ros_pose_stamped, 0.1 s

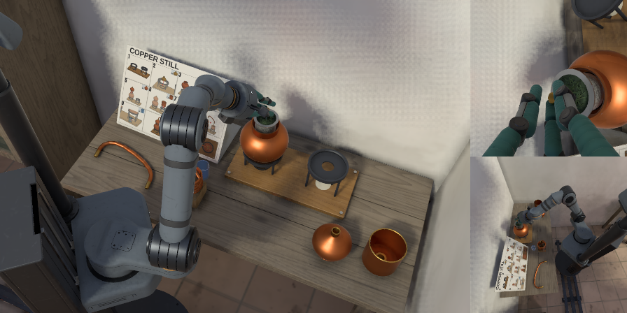R 575 323 1014, 68 25 -68, -3 -93 -37, 19. Base. Camera 171 -600 2121, 18 57 -80, 95 -30 1
pose: {position: {x: 0.5754, y: 0.3228, z: 1.0142}, orientation: {x: -0.914, y: 0.081, z: -0.358, w: 0.171}}
gripper: {position: 0.0185}
base: {forward: 0.0000, left: 0.0000, turn_left: 0.000}

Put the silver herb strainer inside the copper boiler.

pose: {position: {x: 0.5749, y: 0.3222, z: 0.9921}, orientation: {x: -0.914, y: 0.082, z: -0.360, w: 0.171}}
gripper: {position: 0.0115}
